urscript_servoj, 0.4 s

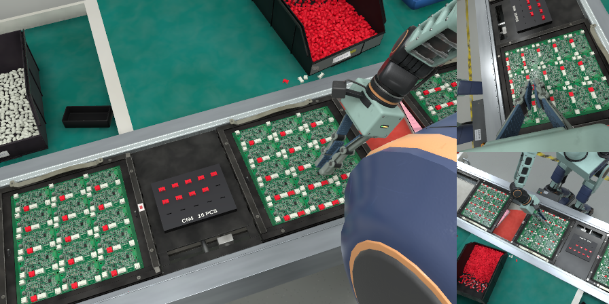R joints -1 35 1 107 36 52 48, 467 143 84, -14 47 -87, 96 30 0, 8. Torso joints 276. Base. Camera -141 300 898, 62 4 -78, -1 -100 -6
servoj([-0.0137, 0.6144, 0.0146, 1.8671, 0.6254, 0.9110, 0.8425])
rq_move(240)
set_torso([0.276])
set_base([0.000, 0.000, 0.0000])

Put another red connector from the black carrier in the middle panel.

servoj([0.0988, 0.6518, -0.0146, 1.8363, 0.6045, 0.9748, 0.7322])
rq_move(244)
set_base([0.000, 0.000, -0.0001])
